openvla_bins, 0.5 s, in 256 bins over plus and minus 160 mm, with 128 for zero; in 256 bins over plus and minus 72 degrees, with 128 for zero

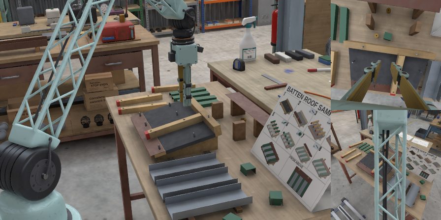R 84 -49 1808, 5 92 39, 27 36 -89, 40. Base. Camera 816, -6 -92 -38

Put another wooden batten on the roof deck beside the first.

128 128 128 128 128 128 58 207 204 128
